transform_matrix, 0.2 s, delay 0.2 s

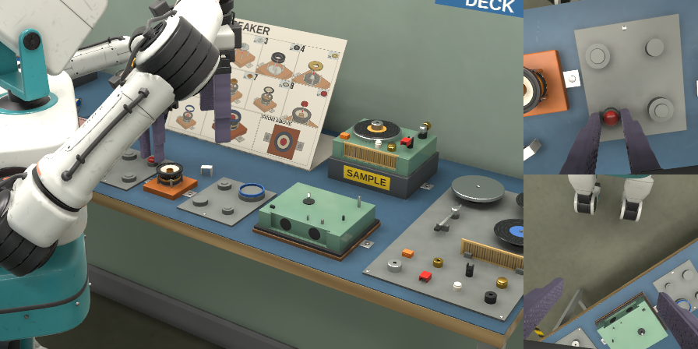R 369 50 1120, 0 0 -100, 0 100 0, 128. L 306 507 852, 0 0 -100, -68 74 0, 28. Camera 135 -1271 1684, 21 87 -45, 97 -23 0
right matrix: -1.000 0.000 0.000 0.369 0.000 1.000 0.001 0.050 0.000 0.001 -1.000 1.120; gripper: 0.128
left matrix: -0.736 -0.677 0.000 0.306 -0.677 0.736 0.000 0.507 0.000 0.000 -1.000 0.852; gripper: 0.028

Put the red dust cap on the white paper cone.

left matrix: -0.736 -0.677 0.001 0.306 -0.677 0.736 0.001 0.507 -0.001 0.000 -1.000 0.850; gripper: 0.017
